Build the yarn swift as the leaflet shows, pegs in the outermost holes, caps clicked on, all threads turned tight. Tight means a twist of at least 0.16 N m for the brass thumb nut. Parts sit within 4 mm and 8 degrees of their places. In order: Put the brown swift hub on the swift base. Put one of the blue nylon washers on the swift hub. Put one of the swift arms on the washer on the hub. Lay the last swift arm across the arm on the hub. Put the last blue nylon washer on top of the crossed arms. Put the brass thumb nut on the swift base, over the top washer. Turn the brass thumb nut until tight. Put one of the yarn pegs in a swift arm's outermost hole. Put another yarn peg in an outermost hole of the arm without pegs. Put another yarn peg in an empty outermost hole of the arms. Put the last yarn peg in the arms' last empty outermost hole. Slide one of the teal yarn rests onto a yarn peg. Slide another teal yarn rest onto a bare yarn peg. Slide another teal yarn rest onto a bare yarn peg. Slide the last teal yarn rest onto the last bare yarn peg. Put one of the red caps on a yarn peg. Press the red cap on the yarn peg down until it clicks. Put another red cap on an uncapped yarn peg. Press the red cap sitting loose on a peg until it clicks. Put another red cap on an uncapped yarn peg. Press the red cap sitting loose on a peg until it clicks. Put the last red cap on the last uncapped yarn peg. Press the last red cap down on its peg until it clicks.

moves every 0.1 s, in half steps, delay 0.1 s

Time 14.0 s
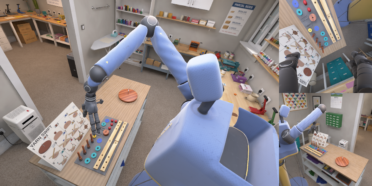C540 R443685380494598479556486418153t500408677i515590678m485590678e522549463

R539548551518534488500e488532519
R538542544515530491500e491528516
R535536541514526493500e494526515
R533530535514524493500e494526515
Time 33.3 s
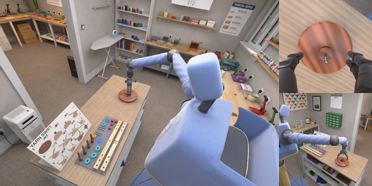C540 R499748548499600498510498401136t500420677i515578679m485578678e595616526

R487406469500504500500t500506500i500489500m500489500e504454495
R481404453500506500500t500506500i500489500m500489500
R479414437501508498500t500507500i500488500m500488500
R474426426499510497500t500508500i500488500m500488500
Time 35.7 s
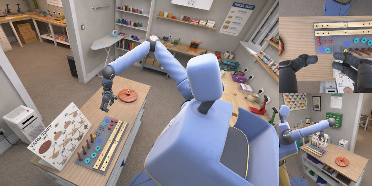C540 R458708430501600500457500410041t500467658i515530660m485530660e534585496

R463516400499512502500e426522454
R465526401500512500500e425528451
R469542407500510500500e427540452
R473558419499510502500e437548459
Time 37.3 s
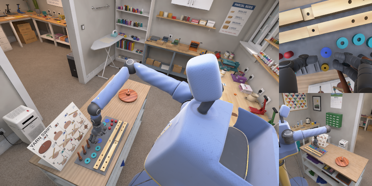C540 R445759394500600500444500417041t500468658i515531660m485530660e501626473

R501502498
hold
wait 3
R501500498
hold
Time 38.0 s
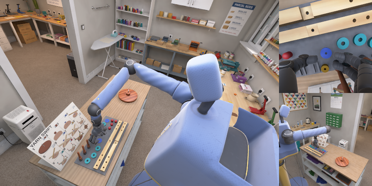C540 R446760394500600500444500417041t500468658i515531660m485530660e501627473

R501498498
hold
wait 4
R502508496t500499500i500501500m500501500
R500518496
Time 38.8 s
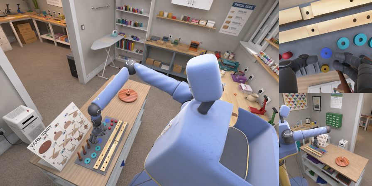C540 R446760395500600500444500417041t500468658i515531660m485530660e501627473

R500528496
R500534496
R502530496
R502522496
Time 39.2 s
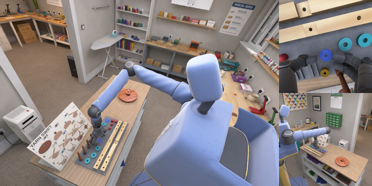C540 R446767394500600500444500417042t500467658i515531660m485531660e500633472

R501514498e496510494
R501512498e496506494
hold
hold
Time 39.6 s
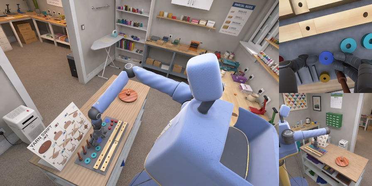C540 R445770394500600500444500417042t500467658i515531660m485531659e500634472

hold
R502502496m500501501
Rt500501500i500501501
R502504496
Rt500501501
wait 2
Rt500506500i500496501m500496501
hold
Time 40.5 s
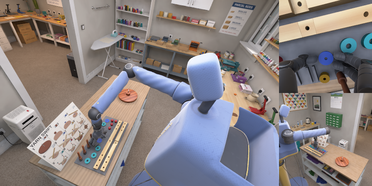C540 R445770394500600500444500417041t500467659i515531660m485531660e500634472

Ri500495500m500495500
R503504499t500503500i500495500m500495500
Ri500495500m500495500
Rt500499500i500499500m500495500
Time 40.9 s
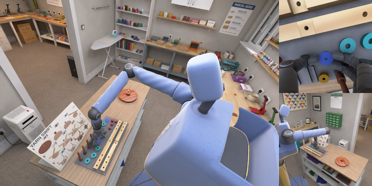C540 R445770394500600499444499417033t500472658i515527660m485526660e500634472

Rm500499500
hold
Rt500501500i500498500m500499500
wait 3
R504496502
R504488502
R501482498m500498500
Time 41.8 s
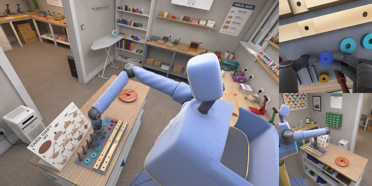C540 R446770394500600500444499417033t500472658i515527660m485526660e500633472

R502478496t500502499
R507470499
R515460506i500498499
R538452518
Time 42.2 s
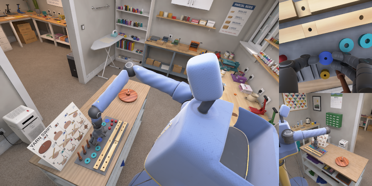C540 R447765395500600500444499417032t500472658i515527660m485526660e502629474

R562452532
R578462546501500498500
R584474554e562472560
R578482567e571472564
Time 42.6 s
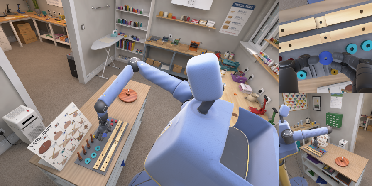C540 R458756402499600500444500417032t500472658i515527660m485526660e510624483

R565482577e579478565
R555484586e585482566
R551482591e589476563
R546480593e589478557
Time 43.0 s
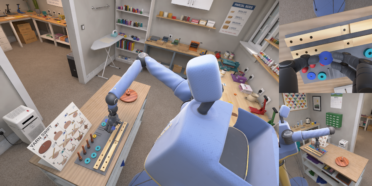C540 R474752422500600500444499417032t500472658i515527660m485526660e531617502

R543482594e592482554
R541482595e596484551
R538480596e593482543
R538482596e590480538
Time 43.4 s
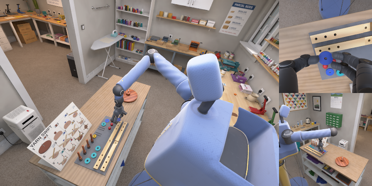C540 R483749443500600499444499417032t500472658i515527660m485526660e552613513

R537480598e592482534
R534480596e591486531
R533480598e587488525
R533480598e584488522
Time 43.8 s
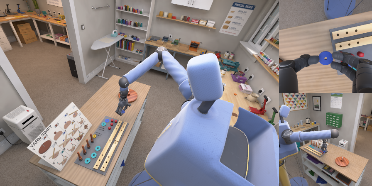C540 R491745466500600499444499417032t500472658i515527660m485526660e572608520

R533482598e577492517
R528480598e573490513
R528480598e568490509
R527480598e560494508
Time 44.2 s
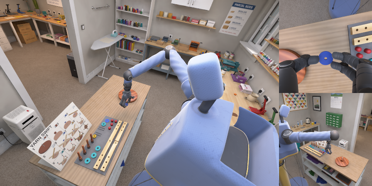C540 R497741488500600499444499417032t500472658i515527660m485526660e588606523

R524480599e552496506
R523480601e546494504
R519480601e536498502
R514480601e528496501
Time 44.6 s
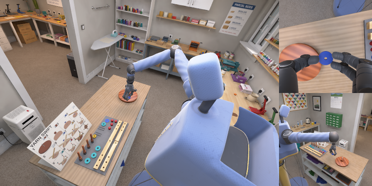C540 R502738508500600499444499417032t500472658i515527660m485526660e597604524

R508480601
R496482598
R482482596
R471490585e458502498
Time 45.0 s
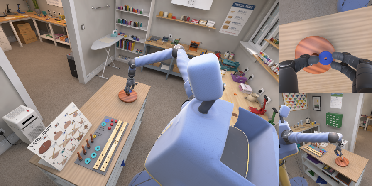C540 R502734534500600499444499417032t500472658i515527660m485526660e600603525

R466498572e450502496
R468510556e453516498
R477522540e467536501
R488528523e477544503
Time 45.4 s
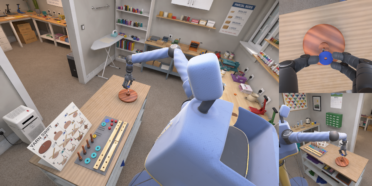C540 R496734548500600499444499417032t500472658i515527660m485526660e592604524

R496524509e488538504
R498514499
R500508496
hold
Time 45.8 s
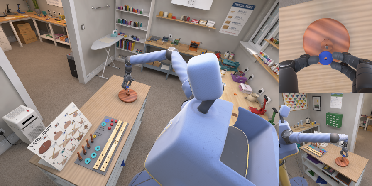C540 R494740552500600500444500417032t500472658i515527660m485526660e590611524

hold
hold
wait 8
R502498496
R505498493
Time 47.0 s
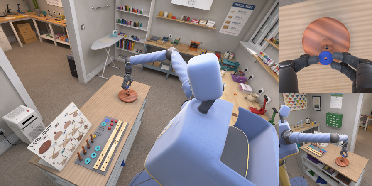C540 R494741552500600500444500417032t500472658i515527660m485526660e590611524

R511502489498500499500
R515504485496500498500
R518506482497500497500
R518506482497500497500
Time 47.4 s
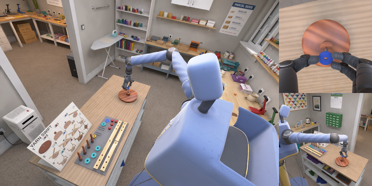C540 R496742550500600499444499417032t500472658i515527660m485526660e592611525

R512504486
R508500492498500499500
R504500495
R502502496
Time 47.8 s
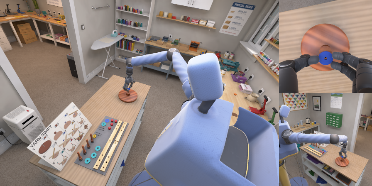C540 R499743548502600497444499417032t500472658i515527660m485526660e593612525

R501502498
R501502498
R500504496
R500504496
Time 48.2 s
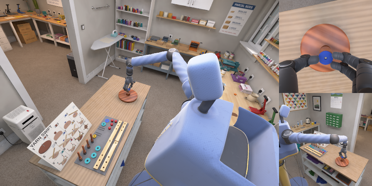C540 R499744548502600497444498417032t500472658i515527660m485525660e593613525

hold
hold
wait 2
R501506498
R501520498
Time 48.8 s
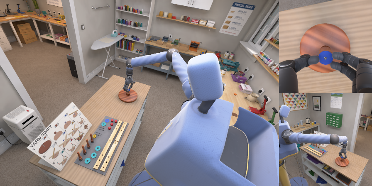C540 R499746548502600497444498417032t500472658i515527660m485525660e592614525

R500532496
R500538496
R502534496e481520499
R502524496
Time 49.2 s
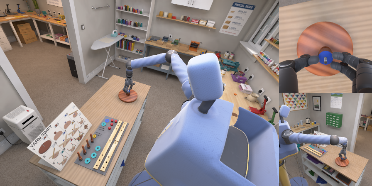C540 R499753548502600496444498417032t500472658i515527660m485525660e590618525

R500516496
R502510496
hold
hold
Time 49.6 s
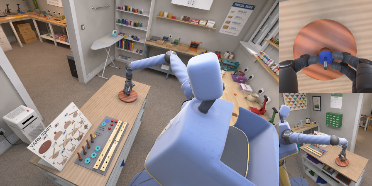C540 R499757548502600497444498417032t500471658i515527660m485525659e590619525

R501500498t500501500i500499500m500499500
R501496498t500500501i500499500m500499500
Rt500498500i500502500m500502500
Rt500497500i500503500m500503500
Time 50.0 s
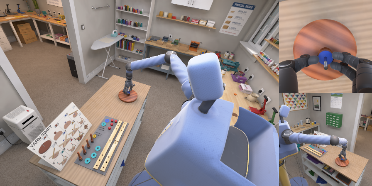C540 R499757548502600497444498417032t500471658i515527660m485524659e590619525

Rt500495500i500505500m500505500
R502494496t500493501i500506500m500508500
R502486496t500494502m500507501
R501474498t500497501
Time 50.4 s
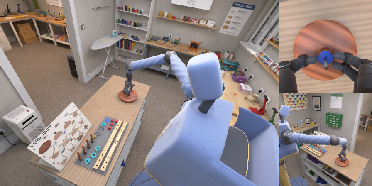C540 R499756548502600497444498417046t500465659i515533660m485532659e590618525

R499462497t500500499
R500454496t500501499
R500458496
R501470498
